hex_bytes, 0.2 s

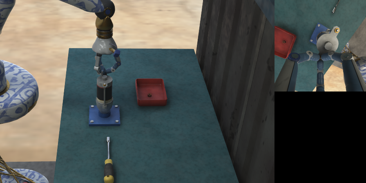R -82 933 1466, 1 99 -10, -100 1 -4, 7, tips 0 -11 133, 10 6 133, -10 6 134. Base. Camera 1113, 3 57 82, 100 -4 0

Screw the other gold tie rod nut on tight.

8008008007FF80080BFFF8007FB7EC7EB7F17E98297E07DB800800800
